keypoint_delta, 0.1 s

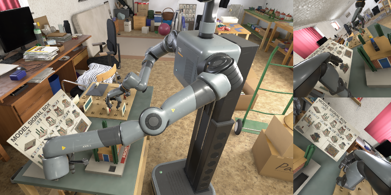R -195 654 852, -6 100 1, -99 -6 12, 25, tips 16 26 123, 25 68 125, 6 68 124, -13 40 66. L -332 674 492, -10 96 25, 34 27 -90, 96, tips 17 13 122, 29 -106 123, 6 -107 125, -18 -107 121. Base. Camera 829, 1 57 82, 100 -1 0

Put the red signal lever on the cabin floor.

R499515553505500500496499501t500500500i500500500m500500500r500500499 L500500500500500500500500500 B500500500
